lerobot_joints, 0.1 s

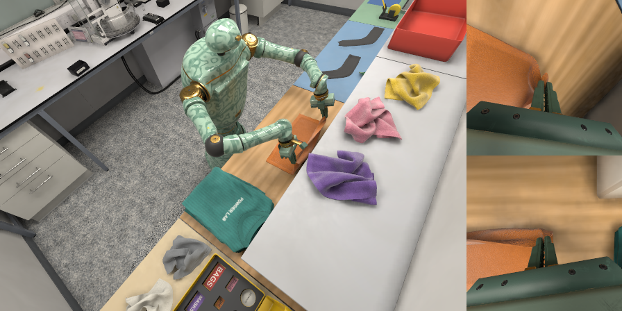R joints 101 36 -95 94 -135 90 26, 611 -172 97, 34 0 -94, 15 -99 6, 4. L joints 81 31 -65 92 93 -112 -167, 619 169 98, 34 0 -94, 91 25 33, 4. Torso joints 245. Base. Camera 817 -756 1054, -41 39 -82, 81 58 -12
{"right_j1.pos": 101.5, "right_j2.pos": 35.7, "right_j3.pos": -94.6, "right_j4.pos": 93.9, "right_j5.pos": -134.6, "right_j6.pos": 89.6, "right_j7.pos": 25.7, "right_grip.pos": 4, "left_j1.pos": 81.0, "left_j2.pos": 31.3, "left_j3.pos": -64.9, "left_j4.pos": 91.7, "left_j5.pos": 92.6, "left_j6.pos": -112.2, "left_j7.pos": -167.0, "left_grip.pos": 4, "t1.pos": 245.0, "forward.pos": 0.0, "left.pos": 0.0, "turn_left.pos": 0.0}

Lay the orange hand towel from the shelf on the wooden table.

{"right_j1.pos": 102.3, "right_j2.pos": 36.8, "right_j3.pos": -94.1, "right_j4.pos": 97.1, "right_j5.pos": -135.8, "right_j6.pos": 91.0, "right_j7.pos": 29.3, "right_grip.pos": 0, "left_j1.pos": 81.5, "left_j2.pos": 33.0, "left_j3.pos": -65.0, "left_j4.pos": 95.7, "left_j5.pos": 93.4, "left_j6.pos": -113.3, "left_j7.pos": -162.2, "left_grip.pos": 0, "t1.pos": 245.0, "forward.pos": 0.0, "left.pos": 0.0, "turn_left.pos": 0.0}
